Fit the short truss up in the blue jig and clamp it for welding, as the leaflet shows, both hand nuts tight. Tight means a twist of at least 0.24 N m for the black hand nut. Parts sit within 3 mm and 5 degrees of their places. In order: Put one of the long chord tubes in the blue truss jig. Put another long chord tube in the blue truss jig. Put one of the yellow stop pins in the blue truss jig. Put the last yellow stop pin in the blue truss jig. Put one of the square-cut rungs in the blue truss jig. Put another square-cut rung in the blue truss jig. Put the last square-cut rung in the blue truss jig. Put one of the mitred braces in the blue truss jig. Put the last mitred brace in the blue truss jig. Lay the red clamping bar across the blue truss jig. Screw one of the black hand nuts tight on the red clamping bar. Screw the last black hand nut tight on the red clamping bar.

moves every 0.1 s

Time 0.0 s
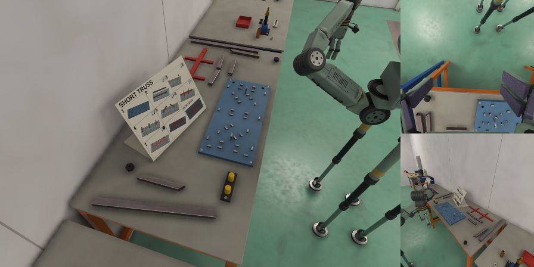C549 R663671534500600500474500403120e610644469

hold
B501499501
B503495502
B507490504
B510485507
B513481509
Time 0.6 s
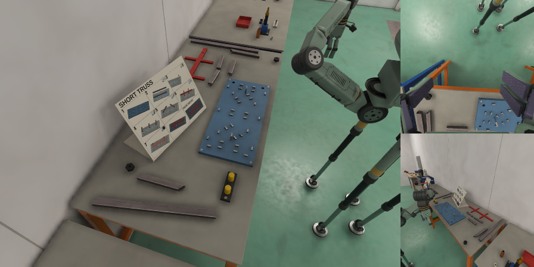C549 R660671537500600500475500403120e608644471

B516477511
B519473512
B522470514
B525466516
B526464517
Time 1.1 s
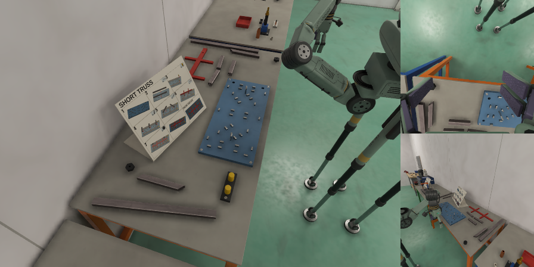C549 R648671550500600500480500402120e599644482

B527461518
B529460519
B530458519
B531458520
B531458520
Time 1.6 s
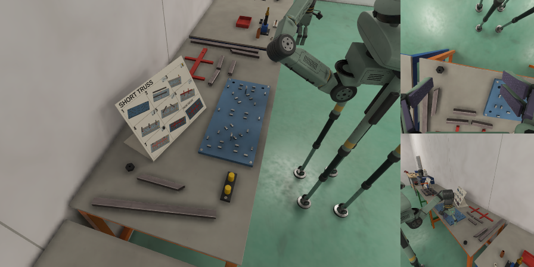C549 R630671569500600500487500401120e586644497

B530458520
B529459519
B529459519
B528461518
B525465517
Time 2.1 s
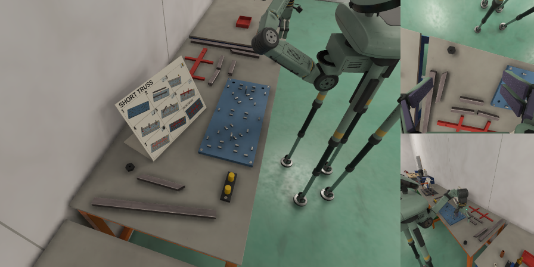C549 R610671586500600500495500400120e571644511

B523468515
B520471513
B518474512
B515478511
B513483508
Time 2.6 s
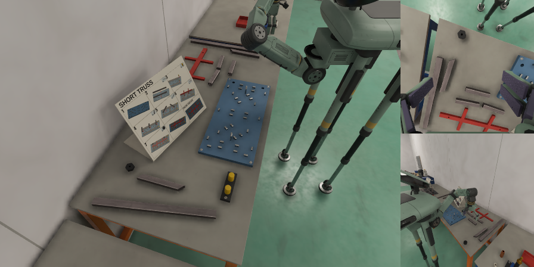C549 R596671597500600500500500400120e561644520

B509487506
B506492504
hold
hold
hold
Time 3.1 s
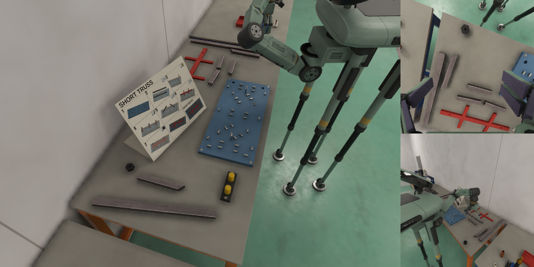C549 R592671599500600500501500400120e558644522

hold
hold
hold
hold
R490500509500502500460
R479501520500504500460
